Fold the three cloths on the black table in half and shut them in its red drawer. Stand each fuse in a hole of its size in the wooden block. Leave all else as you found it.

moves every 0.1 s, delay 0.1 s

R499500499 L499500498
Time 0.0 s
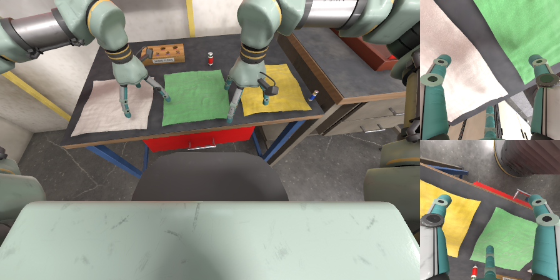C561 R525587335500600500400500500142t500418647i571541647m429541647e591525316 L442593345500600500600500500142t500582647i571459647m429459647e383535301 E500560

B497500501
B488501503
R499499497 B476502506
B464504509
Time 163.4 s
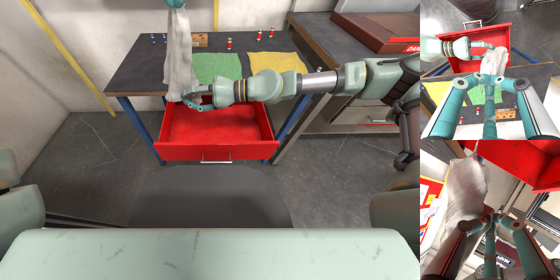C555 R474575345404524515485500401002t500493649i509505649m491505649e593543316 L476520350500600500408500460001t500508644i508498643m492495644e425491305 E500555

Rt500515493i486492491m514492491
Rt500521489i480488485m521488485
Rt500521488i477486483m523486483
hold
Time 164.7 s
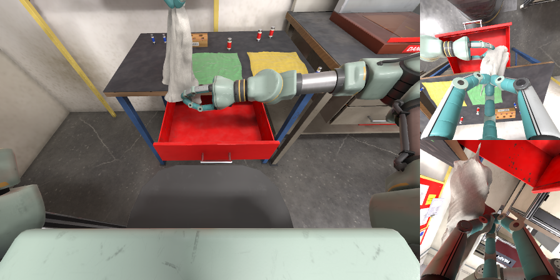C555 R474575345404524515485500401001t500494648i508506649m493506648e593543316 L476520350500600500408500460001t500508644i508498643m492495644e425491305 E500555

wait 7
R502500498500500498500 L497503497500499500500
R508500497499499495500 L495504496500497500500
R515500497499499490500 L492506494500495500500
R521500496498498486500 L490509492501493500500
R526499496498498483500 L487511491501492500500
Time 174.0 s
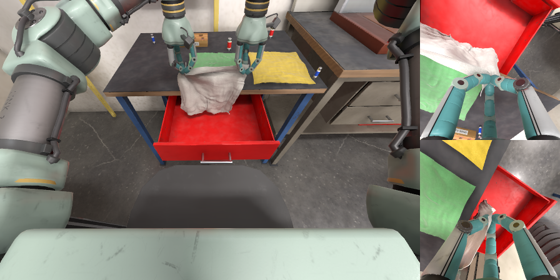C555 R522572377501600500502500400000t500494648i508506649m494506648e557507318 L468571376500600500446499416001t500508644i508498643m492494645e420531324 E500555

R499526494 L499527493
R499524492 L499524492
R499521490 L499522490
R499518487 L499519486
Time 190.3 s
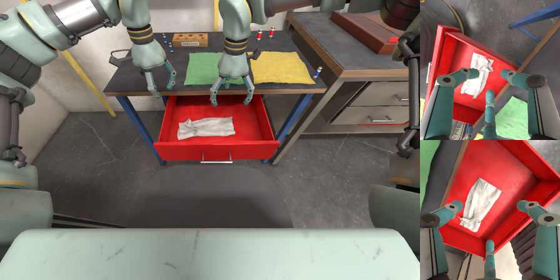C555 R509584357500600500508500400108t500438647i553531647m446531647e560507318 L449578360500600500414500551046t500531647i527484646m473485646e392534314 E500555

R484507497500520500500 L479499502500519500500
R484507497500520500500 L479499502500518500500
R483508497500520500500 L480499502500518500500
R483509497501519500500 L480499501501518500500
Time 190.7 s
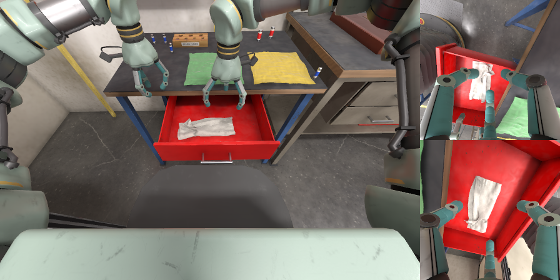C555 R504587356501600500483500401108t500438647i553531647m446531647e556508319 L441578361500600500428500570046t500531647i527484646m473485646e388533312 E500555

R482510497501519500500 L480499501501517500500
R481510497501519500500 L480499501500517500500
R481511497500519500500 L480499501500517500500
R481511497500519500500 L481500502500517500500
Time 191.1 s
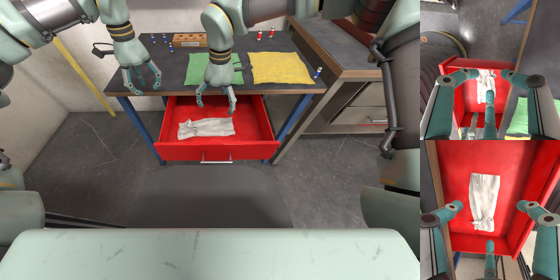C555 R499590356501600500463500407108t500438647i553531647m446531647e552509320 L435577361500600500443500582046t500531647i527484646m473485646e385531309 E500555

R481513497500519500500 L481500502500517500500
R481513497500520500500 L482500501500517500500
R481514498500520500500 L483500501500518500500
R482514498500520500500 L484500501500518500500
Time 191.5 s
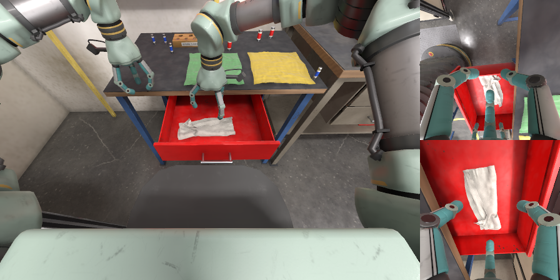C555 R493593355501600500444500417108t500438647i553531647m446531647e547511321 L429577362500600500460500592046t500531647i527484646m473485646e382530307 E500555

R482515499500519500500 L485500501500517500500
R482515499500519500500 L486500501501517500500
R482515500500519499500 L488500501501517500500
R482515501499518498500 L489500500500518500500
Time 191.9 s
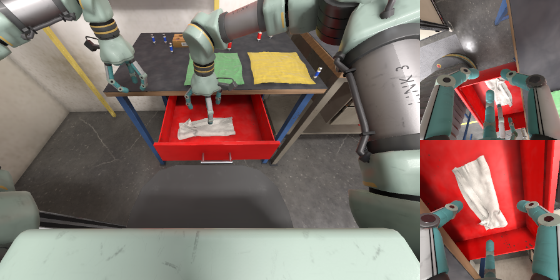C555 R488598354501600499427500431108t500438647i553531647m446531647e542514323 L425577363500600500478500598046t500531647i527484646m473485646e381529305 E500555

R482516503497517495500 L490501500500519500500
R482517505496516493500 L491501501500519500500
R482518507495516492500 L491501501500519500500
R482520508495516492500 L492501502500519500500
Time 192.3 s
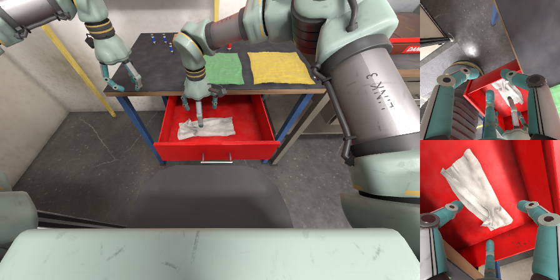C555 R482603355505600497415502447108t500438647i553531647m446531647e533519324 L422577363500600500499500600046t500531647i527484646m473485646e380528304 E500555

R484520509495516492500 L493500501500519500500
R486522509495515492500e473536503 L494500501500520500500
R489523508496513493500e480540505 L495501500500520500500
R492526507496511494500e485541504 L496501500500519500500
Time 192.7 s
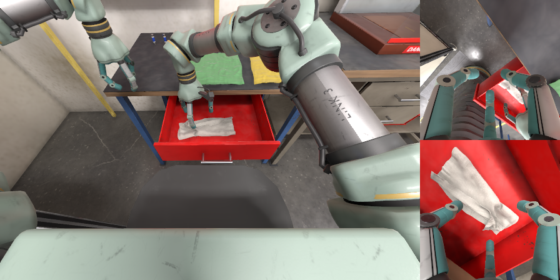C555 R478609358512599489408507462108t500438647i553531647m446531647e520528324 L420577364500600500520500598046t500531647i527484646m473485646e380527304 E500555

R496527507e494538505 L497501500500518500500
R498528506e499533505 L497501500500516500500
R499524505500501499500e503527505 L497501499501514500500
R499520504 L498501499501511500500
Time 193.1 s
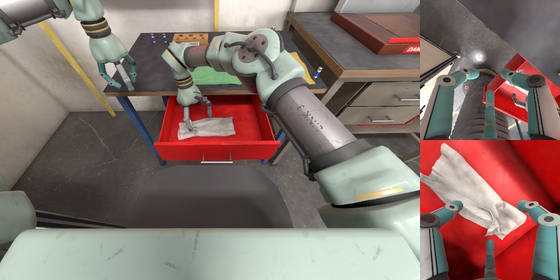C555 R476617360516597484405511471108t500438647i553531647m446531647e515540324 L419577364500600500540500592046t500531647i527484646m473485646e380526303 E500555

R499513503
R499507501
hold
hold
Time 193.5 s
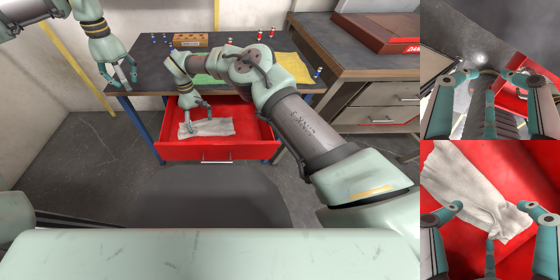C555 R476622361517597484405511471108t500438647i553531647m446531647e514545324 L419576364500600501548500588046t500531647i527484646m473485646e379526303 E500555

hold
R499501500
hold
R499503500
R499504500
R499505500
R499506500
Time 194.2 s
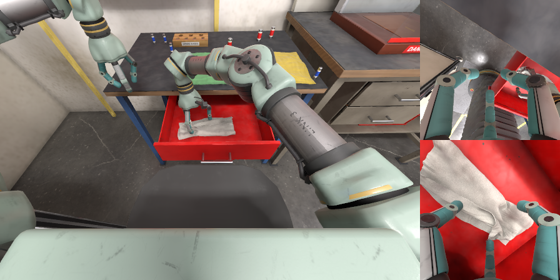C555 R476622361516597484405511471108t500438647i553531647m446531647e514546324 L419576364500600501548499588046t500531647i527484646m473485646e379526303 E500555

R499507500
R499507500
R499507500
R499507500
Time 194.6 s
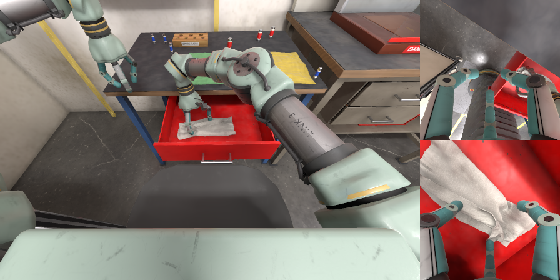C555 R476624361516597484405511471108t500438647i553531647m446531647e513547324 L419576364500600501548500588046t500531647i527484646m473485646e379526303 E500555

R499507499
R499506499
R499505499
R499500500
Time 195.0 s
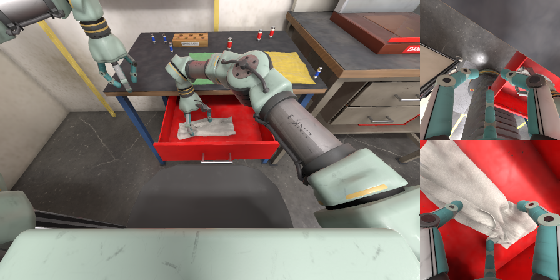C555 R476626361516597485405511471107t500438647i553531647m446531646e513548324 L419576364500600501548499588046t500531647i527484646m473485646e379526303 E500555

hold
hold
hold
hold
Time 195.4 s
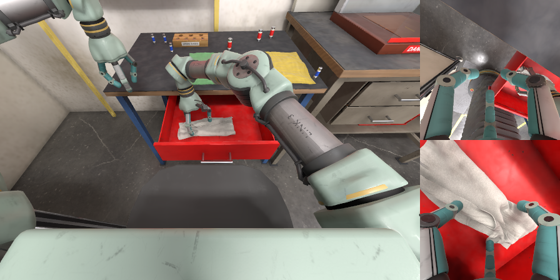C555 R476626361516597485405511471107t500438647i553531647m446531646e513548324 L419577364500600501548500588046t500531647i527484646m473485646e379526303 E500555

hold
R498501499
R495501499
R493501499
R492501500m500500501e502508501
R492501500
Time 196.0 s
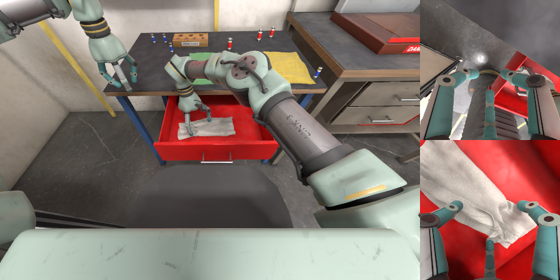C555 R475626361516597484405511471108t500438647i553531647m446531646e512548324 L419576364500600501548500588046t500531647i527484646m473485646e379526303 E500555

R492501500
R492501500
R491501500m500501500
R491501500
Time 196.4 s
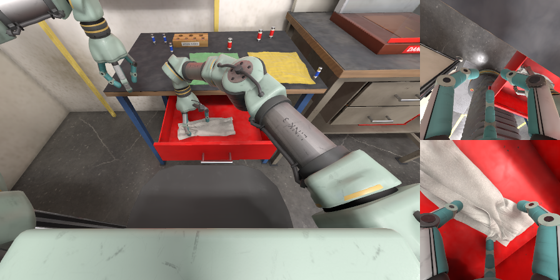C555 R473626361516597484405511471107t500438647i553531647m447530647e510551323 L419577364500600501548499588046t500531647i527484646m473485646e379526303 E500555

R491501500
R492501500m499501499
R492502500
R491501500
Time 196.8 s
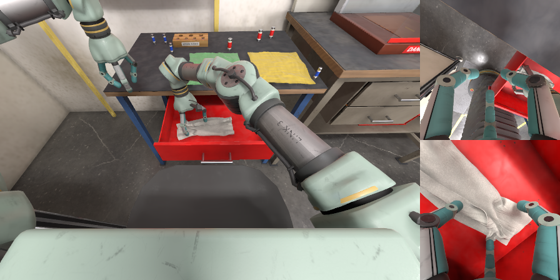C555 R471626361516597484405511471107t500438647i553531647m447531647e507552321 L419577364500600501548500588046t500531647i527484646m473485646e379526303 E500555

R491501500
R491501501m499501500
R491501501
R491501501e497511497
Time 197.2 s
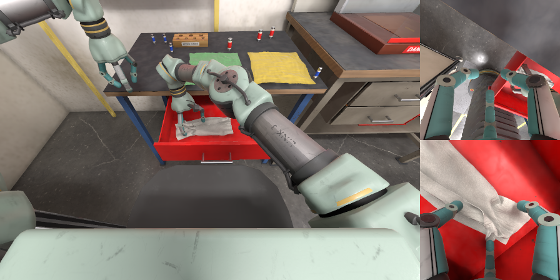C555 R468626361516597484405511471108t500438647i553531647m446531646e503554320 L419577364500600501548500588046t500531647i527484646m473485646e379526303 E500555

R492501501e498512497
R494498501m500499500
R496495501
R499490500
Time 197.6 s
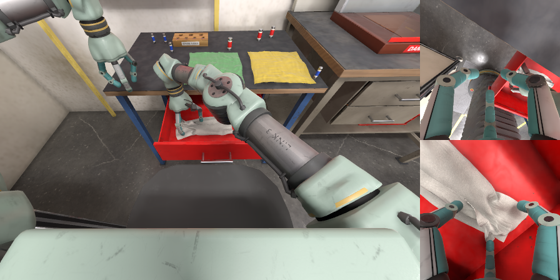C555 R466625361516597484405511471108t500438647i553531647m446531646e500557318 L419576364500600501548500588046t500531647i527484646m473485646e380526303 E500555

R501486498
R505481497
R507479496m501500500
R505484497
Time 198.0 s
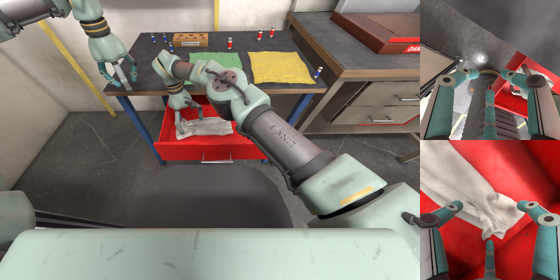C555 R467621361517597485405512471108t500438647i553531647m446531646e503553319 L419576364500600501548499588046t500531647i527484646m473485646e380526303 E500555

R503491498
R500497499
hold
hold
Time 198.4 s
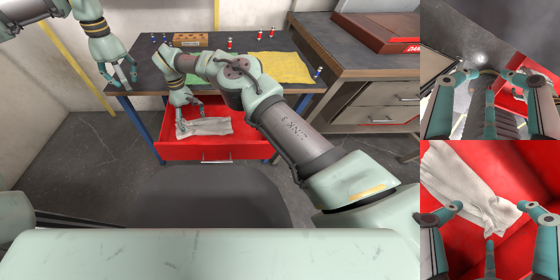C555 R468617360516597485405511471108t500438647i553531647m446531646e507549322 L419576364500600501548499588046t500531647i527484646m473485646e379526303 E500555

hold
hold
hold
R498501501
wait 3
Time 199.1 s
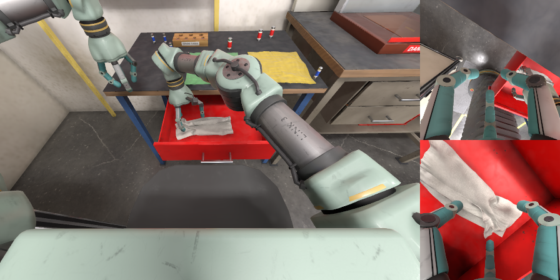C555 R468617360516597484405511471108t500438647i553531647m446531646e507549321 L419576364500600501548500588046t500531647i527484646m473485646e379526303 E500555

hold
R502497499501499501500t500508500i493496500m508496500 Lt500498500i498501500m502501500
R506492497503497503500t500512500i490494500m511494500 L500501499t500493498i492505497m508504498
R513483494505494506500i490494500m511494500 Lt500498499i497502499m502501499
R517477491507492508500t500507500i490494500m511494500 L502501500t500493498i491505497m508505497
